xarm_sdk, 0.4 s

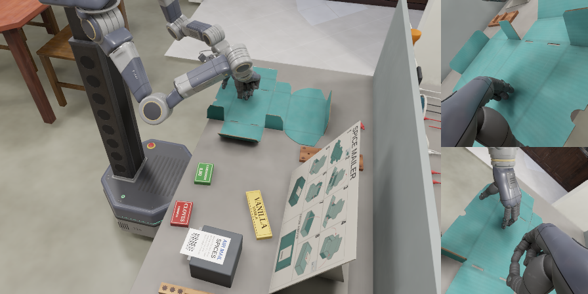R 492 -103 123, 0 -8 -100, 9 99 -8, 0, tips 17 40 106, 20 51 107, 7 43 68, -10 41 61, -21 40 55. L 431 58 15, 4 -1 -100, -90 43 -4, 96, tips 17 14 122, 21 -106 124, 4 -102 125, -13 -107 122, -28 -104 102. Base. Camera 698 -1132 942, -19 67 -72, 97 26 -1
right.set_servo_cartesian([492.0, -103.1, 123.0, -175.3, 0.2, 174.7])
right.set_gripper_position(0)
right.move_thumb(17.1, 39.8, 106.2)
right.move_index(19.6, 51.2, 107.5)
right.move_middle(6.5, 43.4, 68.3)
right.move_ring(-9.6, 40.7, 60.6)
right.move_little(-21.2, 40.2, 54.6)
left.set_servo_cartesian([431.1, 58.0, 14.6, -177.5, 0.5, -115.5])
left.set_gripper_position(850)
left.move_thumb(16.6, 14.0, 122.5)
left.move_index(21.1, -106.0, 123.7)
left.move_middle(3.7, -101.8, 125.1)
left.move_ring(-12.5, -106.9, 121.6)
left.move_little(-28.1, -104.4, 102.2)
base.move(0.0, 0.0, 0.0)

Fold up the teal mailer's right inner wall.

right.set_servo_cartesian([493.8, -139.9, 114.8, -182.7, 0.3, 174.8])
right.set_gripper_position(104)
right.move_thumb(17.3, 27.0, 106.0)
right.move_index(17.3, 68.3, 108.2)
right.move_middle(6.5, 43.4, 70.2)
right.move_ring(-9.6, 40.7, 62.6)
right.move_little(-20.2, 38.2, 57.6)
left.set_servo_cartesian([427.8, 58.8, -3.9, -180.2, 0.1, -115.7])
left.set_gripper_position(777)
left.move_thumb(15.6, -4.1, 126.5)
left.move_index(21.0, -106.1, 123.6)
left.move_middle(5.8, -86.8, 128.1)
